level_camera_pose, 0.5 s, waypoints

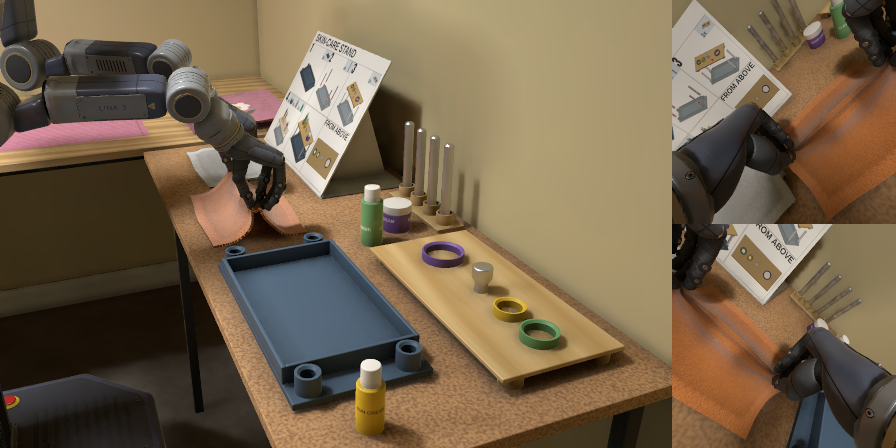R -134 453 1106, 2 100 1, 86 -2 51, 2, tips 16 28 124, 21 45 124, 4 45 124, -13 47 122, -27 49 109. L -195 452 1289, 2 100 0, -99 2 -11, 1, tips 16 -30 124, 21 -47 124, 4 -46 125, -12 -47 122, -28 -49 110. Base. Camera 521, 0 41 91, 100 1 0
R467613526502600501586498551002t500500500i500500500m500500500r500500500l500500500 L451613572502600500401502489001t500500500i500500500m500500500r500500500l500500500 B500500500

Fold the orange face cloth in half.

R465611526502600501586498551000t501515496i499495497m500498499r500501500 L449611572502600500401502489000t500488497i499508497m501503498r500499499
